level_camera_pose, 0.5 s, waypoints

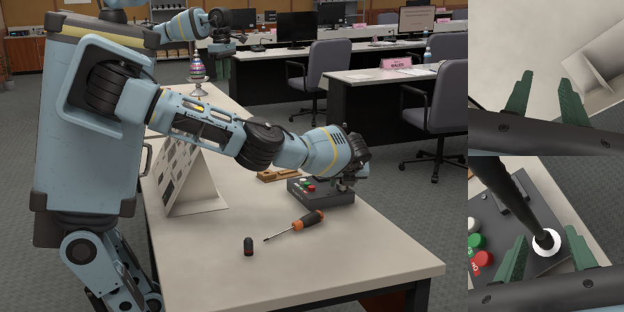R 305 541 1286, 4 71 70, 100 1 -6, 48. L -49 277 1692, 1 100 0, -57 1 -82, 34. Base. Camera 608, -1 33 94, 100 4 0
R576635571504571570600501494048 L488569673501600500443501418034 B500500500

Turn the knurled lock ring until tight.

R576635571498571570600500502048
